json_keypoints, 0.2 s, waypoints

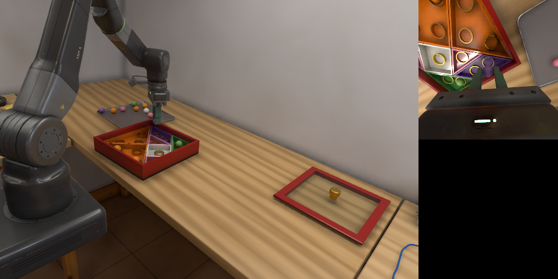R 534 151 86, -1 0 -100, 42 91 -1, 26. Base. Camera -121 -704 538, 67 59 -44, 69 -72 9
{"arm": {"points": [534.9, 151.4, 205.6, 524.7, 130.2, 85.7, 543.9, 171.6, 85.4]}, "base": [0.0, 0.0, 0.000]}

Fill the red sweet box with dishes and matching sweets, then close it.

{"arm": {"points": [535.6, 151.0, 198.3, 525.8, 130.7, 78.5, 544.1, 170.2, 78.2]}, "base": [0.0, -0.1, 0.000]}
